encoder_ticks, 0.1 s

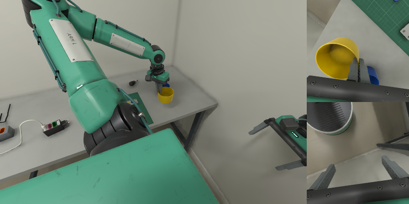R joints 102 8 -98 89 -67 77 -92, 516 105 139, -17 16 -97, 19 97 12, 110. L joints 31 125 -51 124 107 -55 37, 332 570 117, 13 -1 -99, -49 87 -7, 2. Torso joints 559. Camera 85 79 535, 29 67 -68, 92 -39 0
3204,2141,935,3060,1285,2926,997,110,2399,3465,1471,3462,3270,1419,2466,2,559

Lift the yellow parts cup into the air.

3171,2128,946,3068,1312,2864,1068,110,2345,3417,1587,3473,3248,1375,2563,0,558
